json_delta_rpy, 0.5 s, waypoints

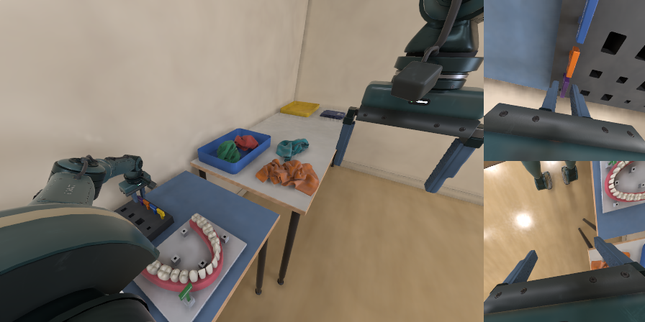R 417 6 493, 0 0 -100, 0 100 0, 110. L 324 778 88, -1 25 -97, -100 -5 0, 23. Base. Camera 103 52 647, 70 49 -52, 58 -82 0

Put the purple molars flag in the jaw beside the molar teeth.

{"right": {"position": {"x": 0.1, "y": 0.0, "z": 0.1}}, "left": {"position": {"x": 0.9, "y": 0.5, "z": -6.2}, "rotation": {"roll": -0.3, "pitch": 0.4, "yaw": 0.4}}, "base": {"forward": 0.7, "left": 0.0, "turn_left": 0.0}}
